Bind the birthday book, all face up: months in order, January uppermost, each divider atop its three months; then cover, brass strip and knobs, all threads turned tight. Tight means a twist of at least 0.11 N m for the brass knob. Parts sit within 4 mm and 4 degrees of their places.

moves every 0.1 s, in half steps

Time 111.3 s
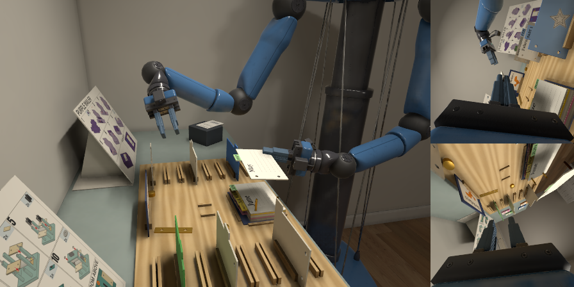C520 R465569443528563427596477517028e520559510 L533584449401489511490599509002e661569474

R429544536505496534500 L501554516510494484500
R434538533505494534500 L502552511504496489500
R443534529504496529500 L501546504
R461524520502498519500 L500530502500500498500
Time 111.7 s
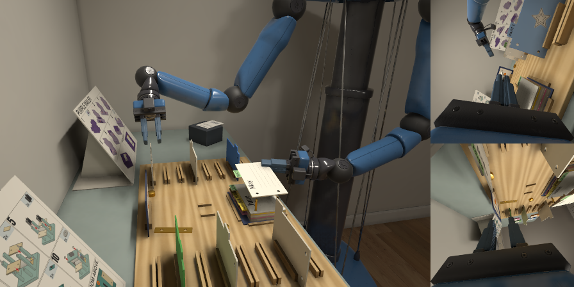C520 R451577450516570430598498521028e516557511 L533595451400496508497599513002e662569474

R482510508 L500512500
R498500502502500502500
hold
hold
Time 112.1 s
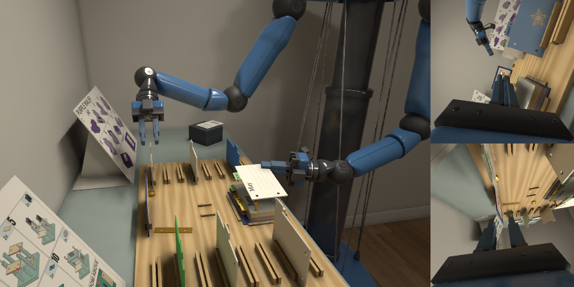C520 R450578451515570431598500521028e516557512 L533596451400496508497599513002e661569473

hold
R497518514
R492536527 L498500498
R490548539 L498502498
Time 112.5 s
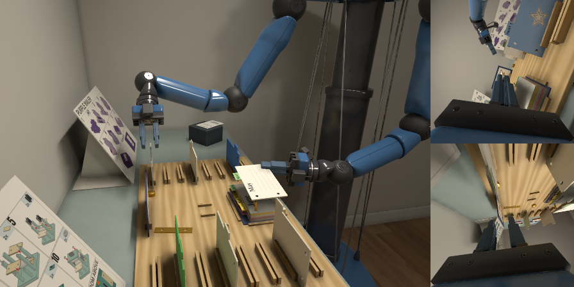C520 R449583455515570431598500521028e516558513 L533596451400496508497599513002e661569473

R491554543 L500506500
R492556537 L502510500
R494550527 L500510500
R496542518 L500508500
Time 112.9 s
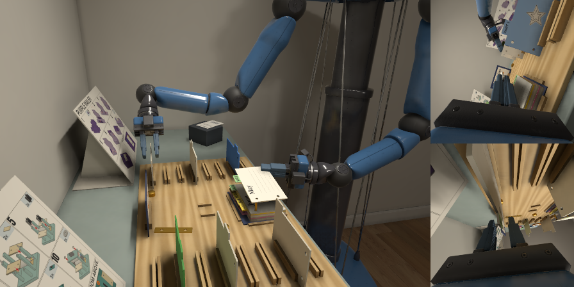C520 R447594462515570430598500521028e517558516 L533598451400496508497599513002e660570473

R498532510 L500506500
R499516504 L500504500
hold
hold
hold
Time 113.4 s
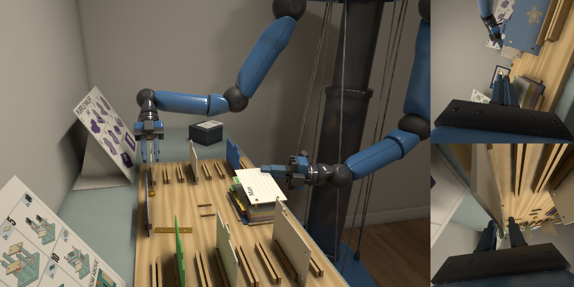C520 R447598463515570431598500521028e517559517 L533599451400496508497599513002e660570473

R502500500500500500472 L500500500
L500504500
R500498500 L500510500
L500516500
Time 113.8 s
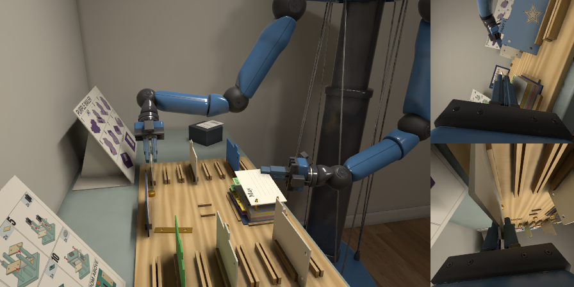C520 R447598463515570431598500521007e517559517 L533600451400496508497599513002e660570473

L500520500
L502522500
L502518500
L500512500
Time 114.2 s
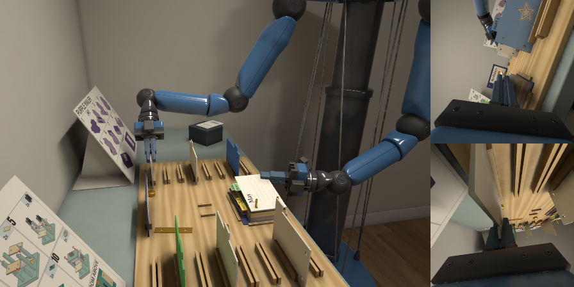C520 R447598463515570431598500521007e517559517 L533605451400496508497599513002e658570472

L500506500
hold
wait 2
L500500500500500500514
hold
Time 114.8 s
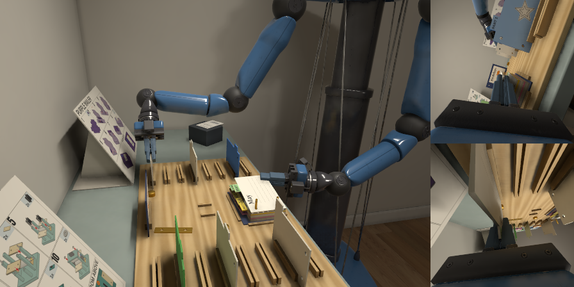C520 R447598463515570431598500521007e517559517 L533605451400496508498599513002e657570472

hold
hold
hold
hold
R500490500 L500498508
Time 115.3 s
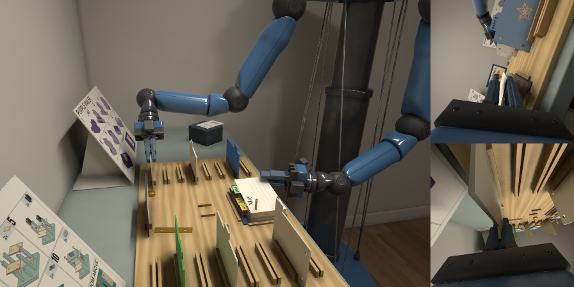C520 R447597463515570431598500521007e517559517 L533605451400496508497599513016e657570472

R500470500 L499498522
R508452493498500498500 L499500533
R522440482497500493500 L501498541
R540436468498502489500 L508490539
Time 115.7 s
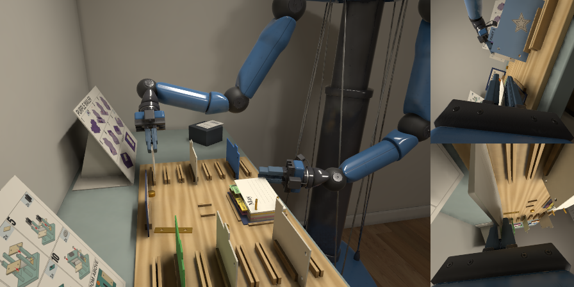C520 R450587460517569430598497520007e518559516 L533605458400497508498599513016e659570472

R555434453498502483500 L518478529499502504500
R566434443494502478500 L521462507496504509500
R568434439494502478500 L520446484493506515500
R568436439494502478500 L514434464488508520500
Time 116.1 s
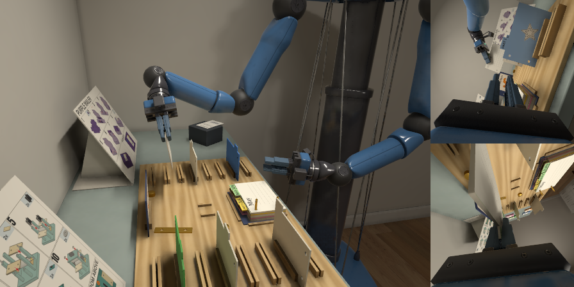C520 R464572447525564428597483518007e522560513 L537595458401489512490599509016e664569474

R568436439495502476500 L506428452486508526500
R570438441496502472500 L501426449486508528500
R574440442499502467500 L501426447486510528500
R578440443500504463500 L503426447486510528500
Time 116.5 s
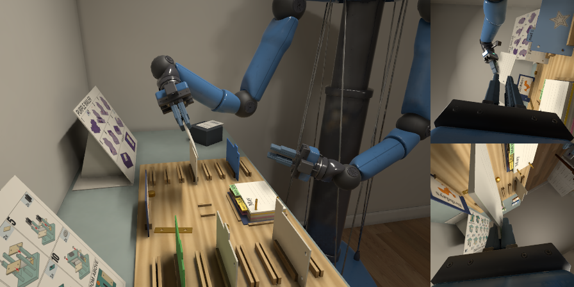C520 R480559434537556426591462516007e524561508 L538579447407471521470595499016e659570473

R578440443500504463500 L503426447485510530500
R578442443500504463500 L503426447483510529500
R576440443500504463500 L503426447484508527500
R576440443500504461500 L500430455486508526500
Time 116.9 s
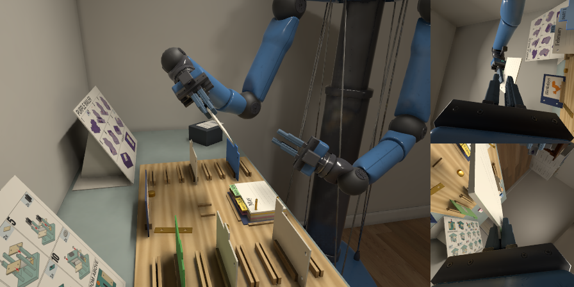C520 R497546422548545425578439513007e527561503 L539563435416455532450586491016e649570467

R576440443502502462500 L493436464489508522500
R571444448501502465500 L484446478492506517500
R561452456500504471500 L472456498496502509500
R541466470498502479500 L464466515
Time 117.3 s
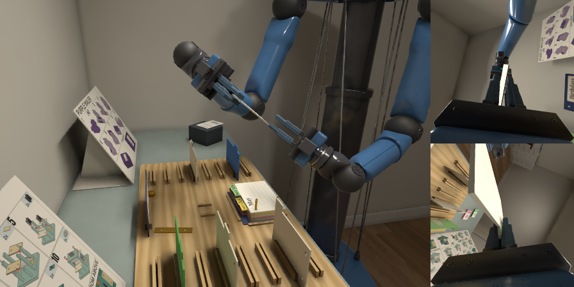C520 R512534410556533424561422511007e529560498 L534552432423448537441580489016e641568460

R517484489 L460470522500500502500
R502496500 L461472520
L466478515
L477484509
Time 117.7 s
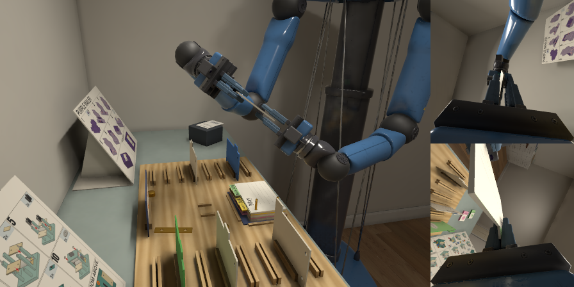C520 R513533410557531424559420512007e530560498 L526547436423448537441580489016e637567459

L491494504
hold
hold
hold
L500500502500500500484
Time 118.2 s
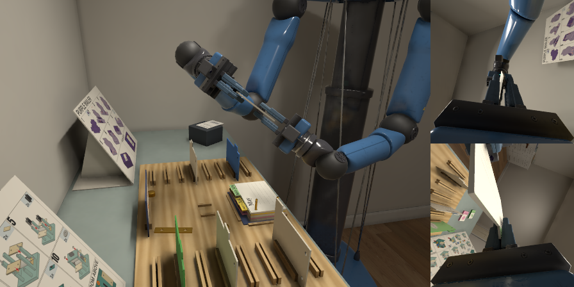C520 R513533410557531424559420512007e530560498 L526546436423448537441580489016e637567459

hold
hold
hold
hold
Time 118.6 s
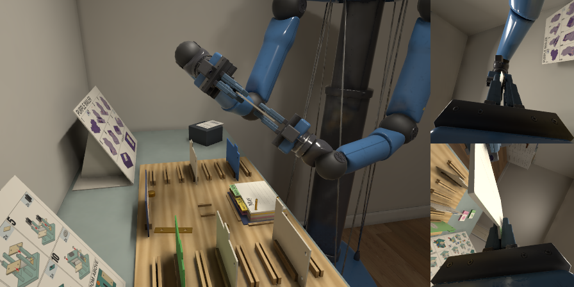C520 R513533410557531424559420512007e530560498 L525546436423448537441580489005e637567459

hold
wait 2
R500500500500500498522
hold
R500498500500500500500
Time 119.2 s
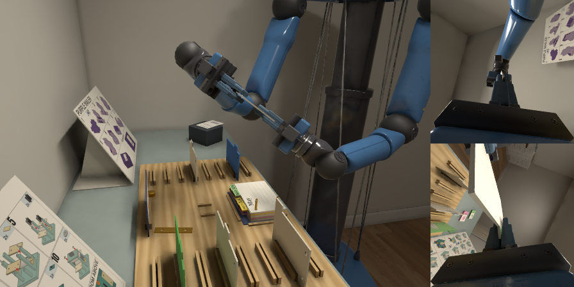C520 R513534410557531424559420511007e530560498 L525546436423448537441580489002e637567459

hold
hold
R502500500 L500498500
R493494503 L509504498
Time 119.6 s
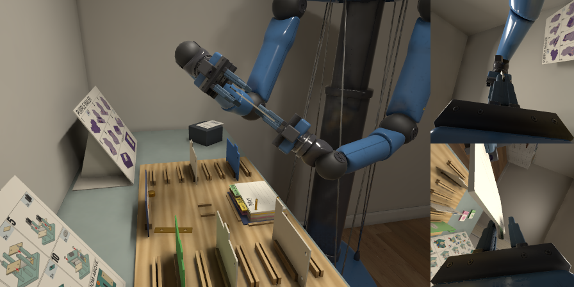C520 R513533410557531424559420511029e530560498 L525546436423448537441580489002e637567459

R476484507 L523516497
R462486504501500504500 L531528500501500496500
R458500495499500512500 L532538505504498491500
R459520481500498520500 L525546509507496485500
